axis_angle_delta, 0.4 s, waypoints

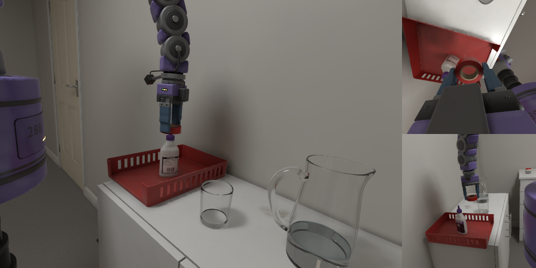R 502 22 1004, 0 -1 -100, -57 -82 0, 61. Camera 400 -610 1134, 29 93 -23, 96 -28 8

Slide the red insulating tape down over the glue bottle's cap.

position: 0.5 8.9 1.2; rotation: 0.89 0.36 0.27 0.4; gripper: 5.7
